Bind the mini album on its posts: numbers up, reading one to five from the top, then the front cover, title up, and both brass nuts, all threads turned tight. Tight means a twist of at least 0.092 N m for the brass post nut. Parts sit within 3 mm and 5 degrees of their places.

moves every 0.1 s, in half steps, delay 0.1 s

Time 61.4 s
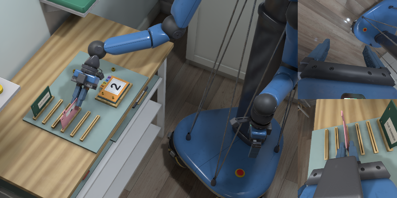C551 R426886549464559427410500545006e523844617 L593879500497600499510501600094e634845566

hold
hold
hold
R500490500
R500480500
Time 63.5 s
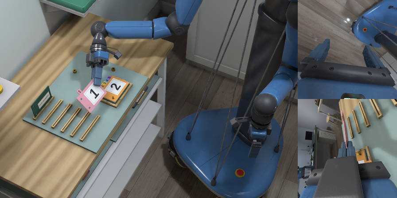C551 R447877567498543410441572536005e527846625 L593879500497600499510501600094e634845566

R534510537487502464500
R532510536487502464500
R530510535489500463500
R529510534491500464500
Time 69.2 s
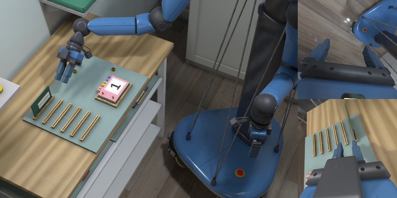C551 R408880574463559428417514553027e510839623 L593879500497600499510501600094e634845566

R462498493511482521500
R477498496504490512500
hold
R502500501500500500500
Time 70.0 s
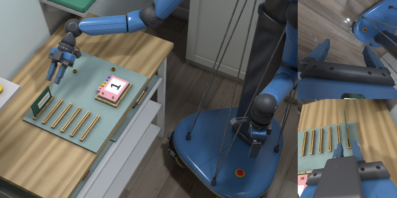C551 R401879573464559428411500545027e501833622 L593879500497600499510501600094e634845566

R487522471
R482528464
R484526469
R489516479
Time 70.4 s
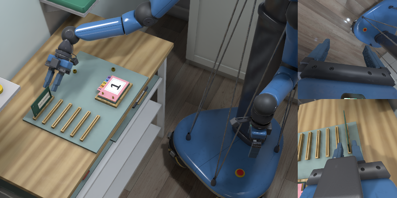C551 R398885566464558427411500545027e496829620 L593879500497600499510501600094e634845566

R496508491
R499500497
hold
R502500501500500500472
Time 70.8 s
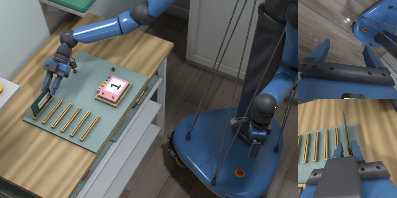C551 R397886564464558427411500545027e493826618 L593879500497600499510501600094e634845566

hold
R500500500
hold
hold
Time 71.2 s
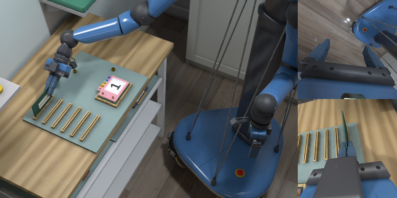C551 R397886564464559427411500545006e493826618 L593879500497600499510501600094e634845566

hold
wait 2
R500490500
R500480500
R502470501
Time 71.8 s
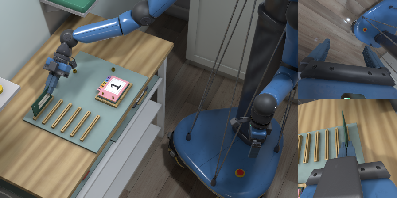C551 R397885564464559428411500545006e493827618 L593879500497600499510501600094e634845566

R503464502
R515468502495504492500
R530478504490508482500
R540484508486512477500
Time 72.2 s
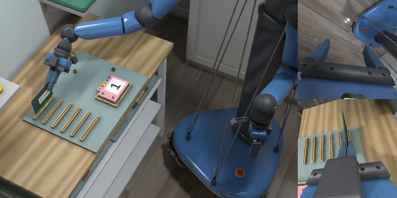C551 R399878565464559427412505547006e497830619 L593879500497600499510501600094e634845566

R546488509483512474500
R551494508483512471500
R556496508481512470500
R559500510481512470500
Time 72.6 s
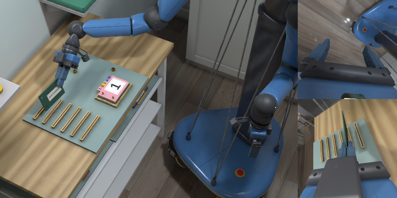C551 R410876566469556423420529553006e505836621 L593879500497600499510501600094e634845566

R561500511481510470500
R563502512482508468500
R564504513480508467500
R565506516480506467500
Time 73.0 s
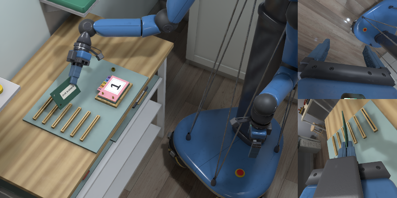C551 R423877569476551418434554553006e516841624 L593879500497600499510501600094e634845566

R562506517480504467500
R562506517480502467500
R560508520480500467500
R559506522482496468500
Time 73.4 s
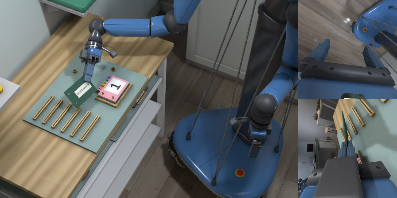C551 R437878573485543411453576545006e525845626 L593879500497600499510501600094e634845566

R556506524482494468500
R555508526480492467500
R552508526480492467500
R547506526483492466500
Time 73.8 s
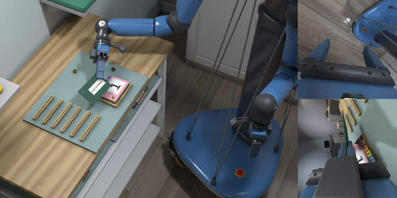C551 R449880578498532405472591531006e529846628 L593879500497600499510501600094e634845566

R545508527486492466500
R540510526487492467500
R536512526492492467500
R532512524495492469500
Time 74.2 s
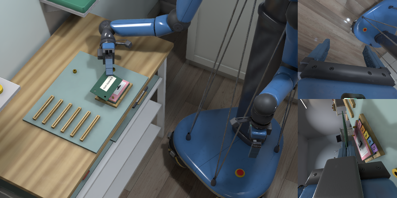C551 R459882584511520403495598520006e528846630 L593879500497600499510501600094e634845566

R527512521498494476500
R516508512499496486500
hold
hold
